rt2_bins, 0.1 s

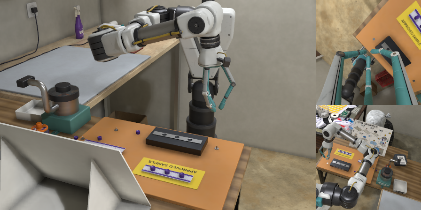R 454 84 149, -3 15 -99, 13 -98 -15, 16, tips 0 -13 199, 13 7 199, -13 8 199. Camera 1480 133 628, -88 -21 -42, -23 97 0

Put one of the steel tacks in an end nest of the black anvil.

0 132 130 116 123 128 120 233 128 128 128 128 128 128 128 128 128
